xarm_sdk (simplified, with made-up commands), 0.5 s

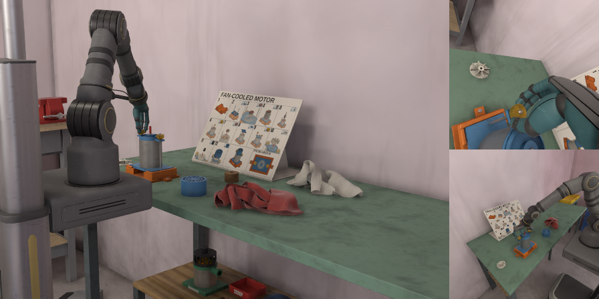R 433 333 154, -3 -1 -100, 85 53 -3, 18, tips 12 24 104, 21 55 105, 6 55 105. Base. Camera -620 -1223 463, 67 72 -20, 73 -68 1
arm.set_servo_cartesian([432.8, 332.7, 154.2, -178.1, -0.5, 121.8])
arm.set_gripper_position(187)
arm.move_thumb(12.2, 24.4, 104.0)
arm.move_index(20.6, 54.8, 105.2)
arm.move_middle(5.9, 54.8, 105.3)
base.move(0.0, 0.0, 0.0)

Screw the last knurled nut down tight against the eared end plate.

arm.set_servo_cartesian([433.4, 332.9, 155.5, -178.9, 0.0, 59.8])
arm.set_gripper_position(31)
arm.move_thumb(14.1, 39.0, 99.5)
arm.move_index(19.1, 47.2, 103.1)
arm.move_middle(5.4, 46.0, 102.3)
base.move(0.0, -0.2, 0.0)
